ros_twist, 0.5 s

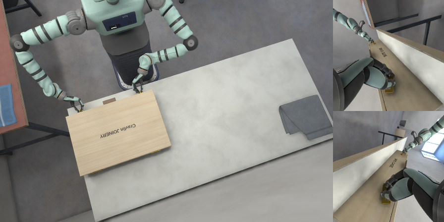R 460 -421 874, 85 0 -53, 0 100 0, 5, tips 13 29 105, 18 49 105, 4 46 105. L 461 -20 872, 85 0 -53, 0 100 1, 5, tips 12 -31 105, 19 -47 105, 4 -49 105. Base. Camera 908 -4 2243, -19 7 -98, 32 95 1

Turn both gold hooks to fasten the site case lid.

right_twist: {linear: {x: 0.000, y: 0.002, z: 0.011}, angular: {x: 0.00, y: 0.00, z: 0.00}}
right_gripper: {position: 0.000}
right_thumb: {thumb_x: 0.000, thumb_y: 0.002, thumb_z: -0.002}
right_index: {index_x: 0.000, index_y: 0.000, index_z: 0.000}
right_middle: {middle_x: 0.000, middle_y: 0.003, middle_z: 0.000}
left_twist: {linear: {x: 0.000, y: -0.003, z: 0.012}, angular: {x: 0.00, y: 0.00, z: 0.00}}
left_gripper: {position: 0.000}
left_thumb: {thumb_x: 0.003, thumb_y: 0.000, thumb_z: -0.002}
left_index: {index_x: -0.001, index_y: 0.001, index_z: -0.002}
left_middle: {middle_x: 0.000, middle_y: 0.000, middle_z: 0.000}
cmd_vel: {linear: {x: 0.000, y: 0.000}, angular: {z: 0.000}}
